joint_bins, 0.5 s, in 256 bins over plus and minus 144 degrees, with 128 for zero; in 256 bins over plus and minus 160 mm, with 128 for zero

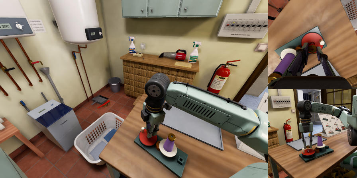R joints 48 100 -66 134 115 -99 -51, 514 113 931, -1 1 -100, 62 78 0, 25. Torso joints 607. Base. Camera 233 43 1355, 72 40 -57, 49 -87 0

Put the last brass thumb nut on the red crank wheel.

128 128 127 128 127 128 128 41 128 128 128 128
